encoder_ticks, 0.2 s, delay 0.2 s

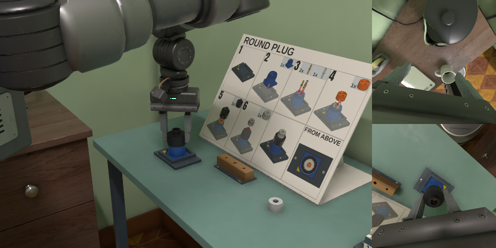R joints 96 27 -112 94 -70 4 141, 545 -218 60, 0 0 -100, -27 96 0, 44. L joints -25 138 23 118 -58 31 147, 436 411 277, 0 0 -100, 0 -100 0, 110. Torso joints 689. Base. Camera -327 -656 502, 83 39 -39, 42 -91 -2
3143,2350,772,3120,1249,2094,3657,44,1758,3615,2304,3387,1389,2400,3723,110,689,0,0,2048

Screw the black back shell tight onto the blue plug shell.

3143,2349,773,3120,1248,2094,3663,55,1758,3614,2304,3387,1390,2400,3723,110,689,0,0,2048
